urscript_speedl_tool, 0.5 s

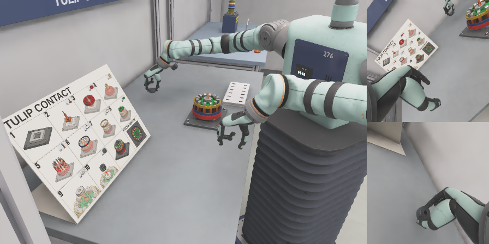R -141 501 1136, -1 100 1, -98 0 -17, 14, tips 13 21 105, 13 58 105, 5 38 52. L 133 425 597, 0 100 0, 95 0 -32, 25, tips 13 -13 104, 13 -66 106, 5 -36 62. Base. Camera 563, 0 51 86, 100 -1 0

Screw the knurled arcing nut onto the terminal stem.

speedl(in_tool([0.015, -0.005, -0.003, 0.00, -0.01, -0.07]), a=5) # right
rq_move(255) # right
set_thumb([0.000, 0.000, 0.000]) # right
set_index([0.000, 0.000, 0.000]) # right
set_middle([0.000, 0.000, 0.000]) # right
speedl(in_tool([0.001, 0.000, -0.002, 0.00, 0.00, 0.00]), a=5) # left
rq_move(175) # left
set_thumb([0.000, 0.000, 0.000]) # left
set_index([0.000, 0.000, 0.000]) # left
set_middle([0.000, 0.000, 0.000]) # left
set_base([0.000, 0.000, 0.000])
